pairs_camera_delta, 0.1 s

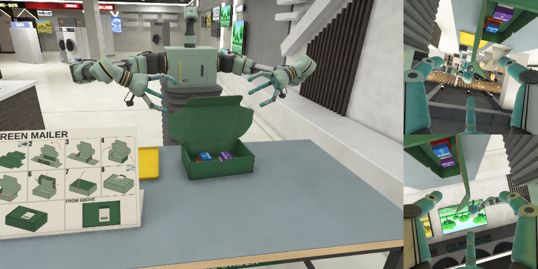R -140 -152 1012, 84 32 44, 8 -87 48, 116, tips 0 -66 147, 57 33 146, -57 33 146. L 229 -183 1101, -89 46 3, 42 83 -36, 116, tips 0 66 147, 57 -32 147, -57 -33 147. Base. Camera 553, 2 -92 -39

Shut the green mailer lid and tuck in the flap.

R: position x=+9 y=-6 z=+11 rotation rx=-14.3 ry=-6.2 rz=+5.0 grip=+1 thumb thumb_x=+0 thumb_y=+0 thumb_z=+0 index index_x=+0 index_y=+0 index_z=+0 middle middle_x=-1 middle_y=+0 middle_z=+0 | L: position x=-14 y=-3 z=+5 rotation rx=-9.4 ry=+8.2 rz=-10.8 grip=+1 thumb thumb_x=+0 thumb_y=+1 thumb_z=+0 index index_x=+0 index_y=+0 index_z=+0 middle middle_x=+0 middle_y=+0 middle_z=+0 | base forward=+0 left=+0 turn_left=+0.0
